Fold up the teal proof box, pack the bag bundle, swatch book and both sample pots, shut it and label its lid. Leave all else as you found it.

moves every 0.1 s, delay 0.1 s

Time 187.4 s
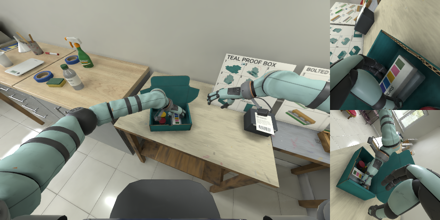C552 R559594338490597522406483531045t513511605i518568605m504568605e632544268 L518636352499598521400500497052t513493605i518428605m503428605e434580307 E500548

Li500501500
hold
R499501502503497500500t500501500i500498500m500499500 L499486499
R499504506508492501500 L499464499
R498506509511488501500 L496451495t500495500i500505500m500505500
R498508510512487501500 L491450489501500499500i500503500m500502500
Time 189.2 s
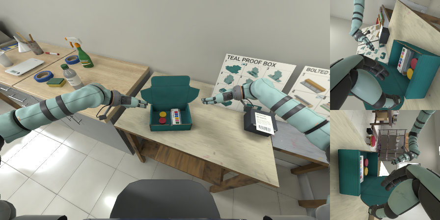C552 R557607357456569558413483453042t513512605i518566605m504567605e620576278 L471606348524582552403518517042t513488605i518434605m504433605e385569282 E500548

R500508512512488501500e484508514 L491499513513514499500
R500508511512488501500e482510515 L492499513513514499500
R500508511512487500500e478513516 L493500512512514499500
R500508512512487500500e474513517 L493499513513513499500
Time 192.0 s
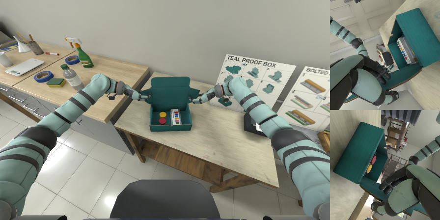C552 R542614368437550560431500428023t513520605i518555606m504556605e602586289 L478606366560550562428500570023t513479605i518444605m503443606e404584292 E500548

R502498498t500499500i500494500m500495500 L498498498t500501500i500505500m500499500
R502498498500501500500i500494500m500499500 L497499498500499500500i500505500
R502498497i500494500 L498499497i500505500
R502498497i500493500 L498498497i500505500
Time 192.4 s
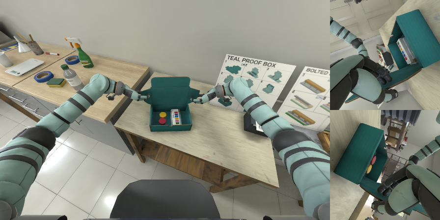C552 R543614367438550560431500428018t512520605i518548606m504553606e603586289 L477606366560550563428500569020t513478605i518449605m503443606e403584291 E500548

R501499497t500506499i500497499m500498499 L498498498500499500500i500505500
R501499497t501514497i499493497m500494499 L499498498i500505500
R502498497500501500500t502521493i499490494m500492497 L499498497i500505500
R501498497500502500500t502520493i499489494m500493497 L498499497500499500500t501490498i500504498m500504499
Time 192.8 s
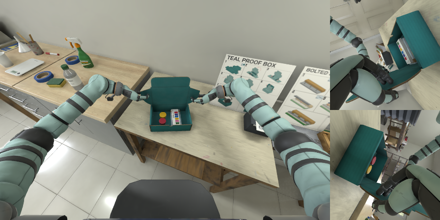C552 R544614366438550560430500428008t513526604i517542605m504551605e604587288 L477606366559550563427500568018t513479605i518455606m503443606e402584290 E500548

R499498495500505500500t501515495i499489495m500493497 L500499495500495500500t501482495i499508496m500507498
R497498491500509500500t501513496i499489495m500493497 L503498492500491500500t502477493i499511494m501508497e489500491
R496498489501511500500e513505483 L504497490501489500500t502483494
R495498489501511500500t502515495i501488494 L505498490501489500500i499512494m500504499
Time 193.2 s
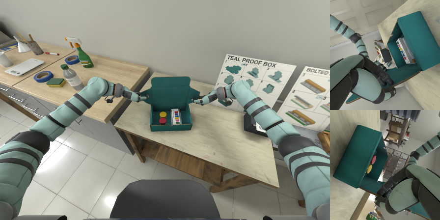C552 R543614364444551566424500435002t512529603i515541604m504547604e608588282 L477606363553550568421500561004t513470603i518458604m504449603e398584286 E500548

R494498490500511500500m500496499 L506498491500488500500i498513494
R493499491500512500500 L507499492500488500500t501486495
R492499492500512500500 L508498493500488500500t503487496
R491498492500512501500t502516494i499489495 L508499493500488500500
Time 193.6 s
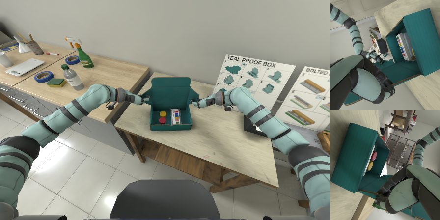C552 R542614361455550574415500448000t513529603i517540603m503544603e611590277 L478606361541550576412500548002t512470603i514459604m503452603e395584284 E500548

R490498492500512501500m500499500 L509498493500488500500t503485495i502511495
R490498493500512500500i499488495 L510498494500489500500t502483494i502512495m500502500
R489499494500512500500t500516494i497489495m500498499 L510498495501489500500
R489499494500511500500 L510498496501488500500
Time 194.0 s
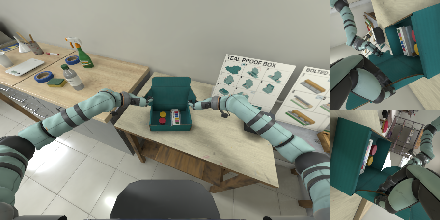C552 R538613359471550582406500467000t514530603i518540604m503543603e614590273 L482606359525550583404500529001t512470603i515460604m503453603e395584283 E500548

R489498496500510500500 L510498497500489500500
R490498497500510500500 L509498498500490500500i501514494
R490499498500510500500 L508499499500490500500
R491499499500509499500 L507499499500491500500
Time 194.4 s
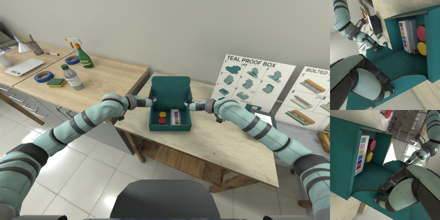C552 R535613358483550585402499481000t514530603i519540605m503542602e612593272 L485606358514550585401500516000t513469603i516459605m503454603e400592281 E500548

R494499499500505499500 L505498499501494500500
hold
Lt499485494i500514493
hold
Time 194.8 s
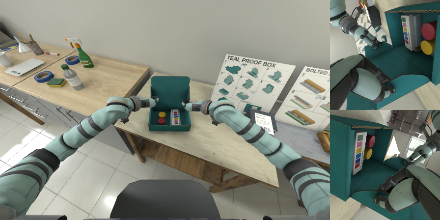C552 R532613358490550586401500489000t514530603i519540605m503542602e608598271 L487606358506550587400501507000t513469603i516459605m503454603e405598280 E500548

R499500498 L500500498
R499503494502500500500 L499503494501503501500
R498506489503500500500 L497506490502506501500
R498508488503499499500 L497508488503507501500
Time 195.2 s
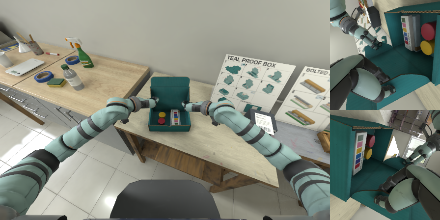C552 R532614356490548587401499489000t514530603i519540605m503542602e608600268 L487607356509548587400500510000t513469603i517459605m503454603e402597278 E500548

R498509489503498499500 L497508488503507500500
R499510491503496499500 L498509489503506500500
R500511492503495499500 L499510489503505501500
R500511493502495499500 L500511489503504501500
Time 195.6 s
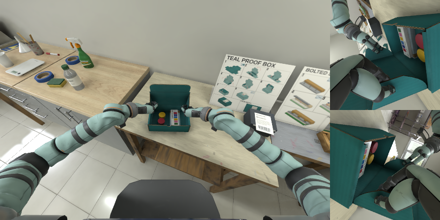C551 R532617353487543589401501485000t513530603i519540605m503541602e610600265 L486611352517544588402500519000t513469603i517459605m503454603e398596275 E500548

R500512494503496499500 L500512490503504501500
R501512494503495499500 L499512491504505501500
R502512495503495499500 L498513492504505501500
R502512496504495499500 L498513493504504501500
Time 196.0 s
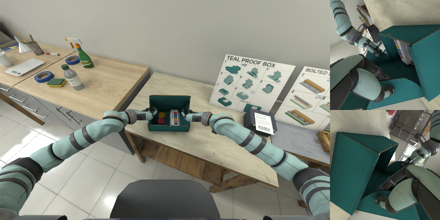C551 R532622350481539590402502478000t512530603i519540605m503541602e614596265 L486615348522538590403497525000t512469603i517459605m503454603e395596272 E500548

R501512496505494499500t503515495i497487493 L498513494504504501500
R495511496504491499500 L499512495502502501500
R501510498503493497500 L499509496500499500500
R509509501 L500506498
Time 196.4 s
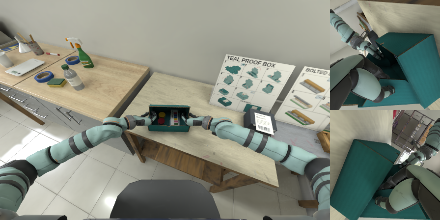C551 R531626349472532591405505469000t511529603i517541605m503541602e619582275 L485621345525534591404496528000t512469603i517459605m503454603e394597269 E500548

R505507500 L501503499
R502505500
Rt506514495i500485492m500498499 Lt500486495
hold
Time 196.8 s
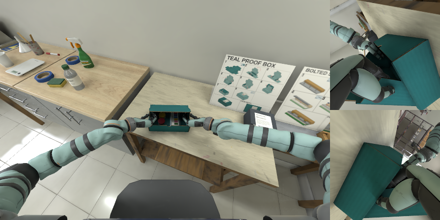C551 R534628349472531591405506468000t509530603i516541605m503542602e620578279 L485622345524534591404496527000t512469603i517459605m503454603e395597269 E500548

hold
Lt500493498i500508497
Lt500499500i500499500
Rt508514495i499485493 Lt500501500m500499500
Lt500501500i500496501m500498500
Lt500501499i500496500m500497500
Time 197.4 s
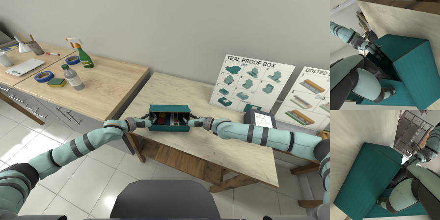C551 R533628349472531591405506468000t510531603i518542605m503542602e620577279 L485622345524535591404496527003t512472604i517458605m503454603e395597269 E500548

Lt500501499i500496500m500496500
Lt500506500i500487500m500493501
Lt501507501i500483498m500494502
Li500486499
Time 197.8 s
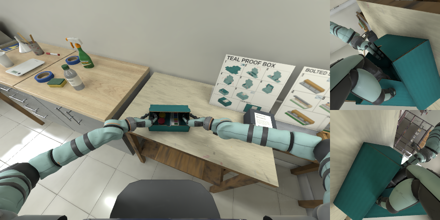C551 R533628349472531591405506468000t510530603i519542605m503542602e620577279 L485622345524535591404496527009t512474603i517455606m503450603e395597269 E500548

Lt501501501i500494500m500498502
Rt509514495i497484492 L499497494
L496493484t500498500i501502500m500499500
L492490477t500505500i501495500m500493500e491504478
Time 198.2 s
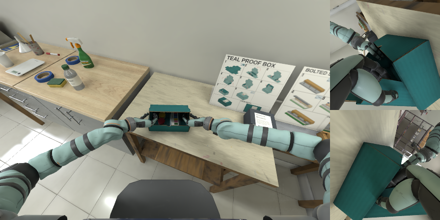C551 R533628349472531591405506468000t510530603i518542605m503542602e620578279 L485622343524535591404496527022t513478605i517443606m503445605e394598266 E500548

L489489476498499500500t500511500i500489500m500487500e489501477
L482491482494497499500t500504500i500496500m500495500
L472494492488495497500t500506500i500494500m500494500
L468495498485493496500t500509500i500492500m500492500
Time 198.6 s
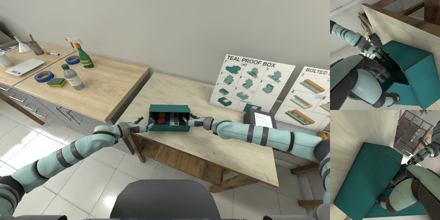C551 R533627349472531591405506468000t510530603i518542605m503542602e620578279 L477618334522541589403499524036t513485605i518437606m503436605e386594259 E500548

Rt510514495m501498499 L472493501485491495500t500514500i500486500m500486500
L479491503486490494500t500517500i500484500m500483500
L486488504487489494500
L491486505488489494500
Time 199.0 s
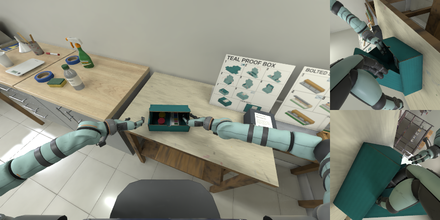C551 R533627349472531591405506468000t510530603i518541605m504542602e620578279 L466616335514559580401511510066t513500605i518421606m503421606e382588257 E500548

L494486506488488493500
Rt511514495i498483491m500497498 L496486507488488493500
L498485506489488493500
L499485506489488492500
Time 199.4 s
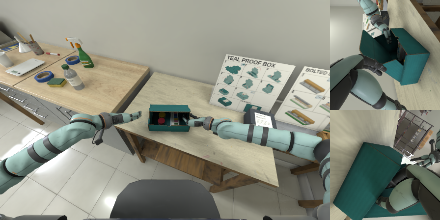C551 R533627349472531591405506468000t510530603i518541605m504542602e620578279 L463610337508572569403521489074t513504605i518418606m503417605e383589258 E500548

L500485506489488493500
L502485506489488493500
L503485506489487493500e510507513
L505485506489487493500e511507515
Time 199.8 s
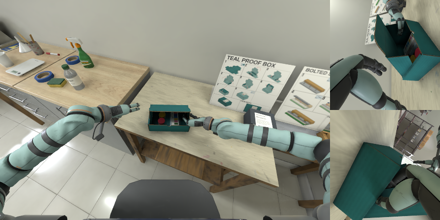C551 R533627349472531591405507468000t510530603i517541605m504542602e620578279 L463604339505582557410528467074t513504605i518418606m503417605e387592263 E500548

L508486505489488493500
L512486504489488493500
L514486504489488493500
L516487503489488492500
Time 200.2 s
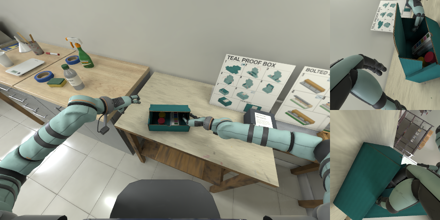C551 R533627349472531591405507468000t510530603i517541605m504542602e620578278 L466599341504589545420530448074t513504605i518418606m503417605e391592269 E500548

L518487503489488492500
L519487503489488493500
L519488503489488493500
L520489502488488493500
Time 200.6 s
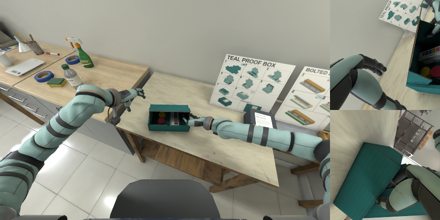C551 R533627349472531591405507468000t510530603i517541605m504542602e620578278 L474594342509596528437527427074t513504605i518418606m503417605e400592282 E500548

L521490502488488492500
L523492503489488492500
L524494503489488493500
L525496503489488493500e526499517
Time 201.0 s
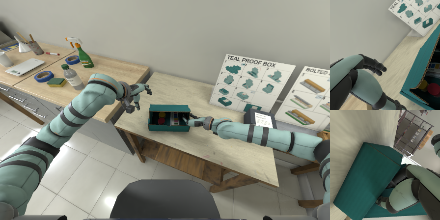C551 R533627349472531591405507468000t510530603i517541605m504542602e620578278 L484591343516598513454519413074t513504605i518418606m503417605e409589292 E500548

L527499503489488492500
L528502503489488493500
L529503503489488493500
L530504503489488492500
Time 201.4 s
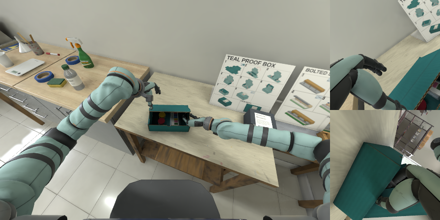C551 R533627349472531591405507468000t510530603i517541605m504542602e620578278 L494591344524597501471508405074t513504605i518418606m503417605e418589297 E500548

L530505503489488492500
L530505502489488493500
L530504502489487493500
L523503502492490494500
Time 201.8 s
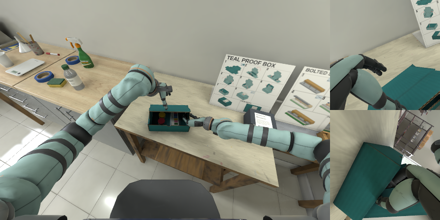C551 R533627349472531591405507468000t510530603i517541605m504542602e620578278 L509594345537592488492491401074t513504605i518418606m503417605e433589302 E500548

L511501501
hold
hold
hold
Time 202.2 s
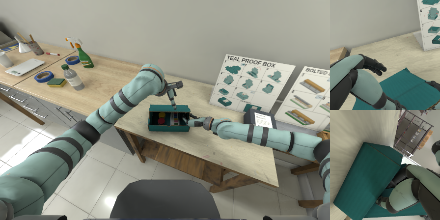C551 R533627349472531591405506468000t510530603i517541605m504542602e619578278 L514595345542590486497486401074t513504605i518418606m503417605e435589302 E500548

hold
L500499500
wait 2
Rt513521491i498479488m500495497 L500507501
Rt513523490i498478487m500494497 L501514500
L500515496
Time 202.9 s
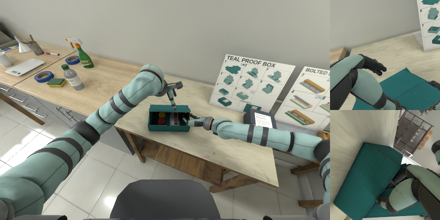C551 R533627349472531591405506468000t510530603i517541605m504541602e619578278 L514597346542590487497486401074t513504605i518418606m503417605e435591301 E500548

Rt513523489 L499515492
L500516492
L501517494501500500500
L501516496508500500500t498499500
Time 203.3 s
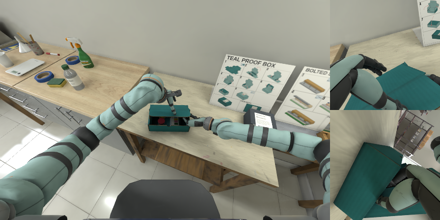C551 R533628349472531591405507468000t510531603i518541605m504541602e620578278 L514603343542590486497486401075t514505605i518418606m503417605e434595297 E500548

L501514498516500500500
Rt514523489i498477486 L500514501517500500500t498497500
L500514505514500499500
L501513507505500500500t497496501
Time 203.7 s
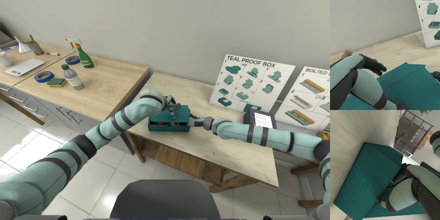C551 R533628349472531591405507468000t510531603i517541605m504541602e619578279 L514609344542591504497505400076t514506604i518418606m503417605e430600292 E500548

L500512508496500500500
L500510507490500500500t496495501
L500508505487500501500
L500504503491500501500
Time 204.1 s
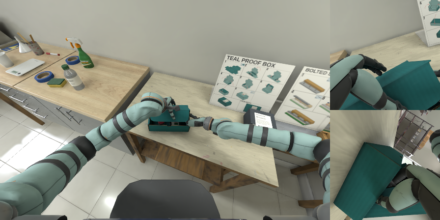C551 R533628349472531591405507468000t510531603i517541605m504541602e619578279 L514614346542591496497497400076t514506604i518418606m503417605e432599294 E500548

Lt496494501
Lt496493501m500501500
Lm500502500
Rt510517493i499482490m500496497 Lt497492501
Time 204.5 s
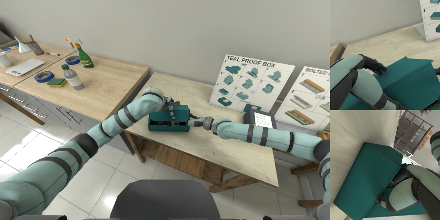C551 R533628349472531591405507468000t510531603i517541605m504541602e619578279 L514615347542590491497491400077t513506604i518418606m503416605e433598294 E500548

R501503500t504506498i500494497m500499499
R501502500t500499500i500501500m500501500 Lt497492500
R501501500t500499500i500501500m500501500 Lm500503500
R500500500t501498500i500501500m500502500 Lt497492501
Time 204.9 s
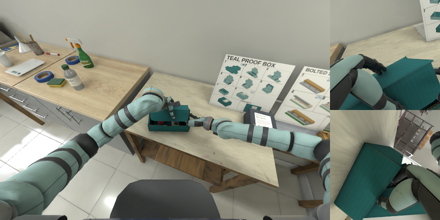C551 R533628349472532591405507468001t509530603i517544605m503543603e619577278 L514615346542590491497492400076t513505604i518418606m504416605e432598294 E500548

R500499500t501497500i500501499m500502500
R500498498t502496500i500502499m500503500 Lm500504501
R500496489500496500500t502496500 Lt497492501
R501495480501491500500t502496501i499502500m500501500
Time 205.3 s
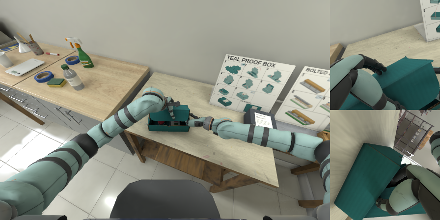C551 R533627347470532590406507466007t510526603i517546605m503546602e620575279 L514615346542591491497492400075t512504604i518418606m504416605e432598294 E500548

R502494476500490499500t501499500i500501500
R502494475499491499500t500502500 Lt498492501m500504500
R502495475500491500500t500503500i500499500 Lm500505500
R505496478500491500500t500499501i500506501m500505501
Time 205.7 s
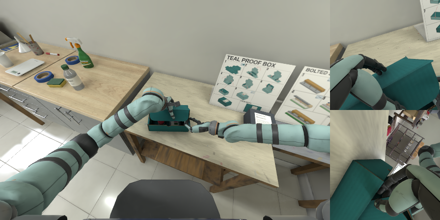C552 R534625337459532586411507455008t511526603i517547605m503547603e622565281 L514615346542591491497492400075t512504604i518418606m504416605e432598294 E500548

R522495487499491500500t501491501i500514501m500513502
R538494497496493501500t501485501i500518500m500519502
R533495506492500503500t502482501i500521500m500521502 Lt498492502
R519496511488507504500t501481500i500520500m500517501
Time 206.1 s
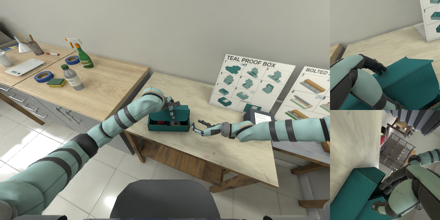C551 R546624334451536580415501447037t512514604i517564605m503564605e625551281 L514615346542591491497492400074t512504604i518418606m504416605e432598294 E500548

R510496513487511504500t501484500i501517500m500517500 Lt499492502m499506501
R506496513487512504500e498493504 Lt499493501
R505495513487512504500e497494505 Lt500497501m500504501
R504496513487513504500i500501500 Lt501495501i500503501
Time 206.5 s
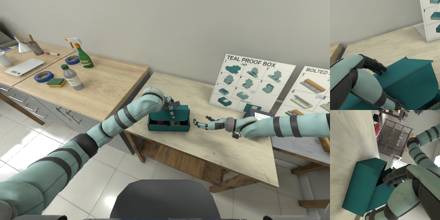C552 R550622339462549578408486464068t513499604i518580605m503580605e624548282 L514614346542590491497492400073t512503605i518418606m503417605e432598294 E500548

R504496512488513504500t500499500 Li500504501
R504496512488512504500 Lt500493501m500503500
R504496512487512503500
R504496513487513503500
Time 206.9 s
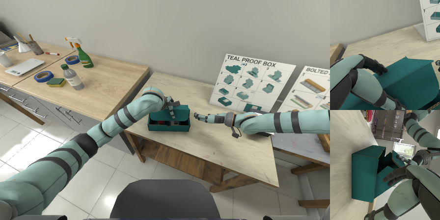C552 R553622345473562573404475486070t513498604i518580606m503581605e624547283 L514614346542591491497492400072t513504605i518422607m504416605e432598294 E500548

R502496513488513504500
R501497513488512504500 Lt499494501
R500498513488512504500
R499499513488513504500e494500508
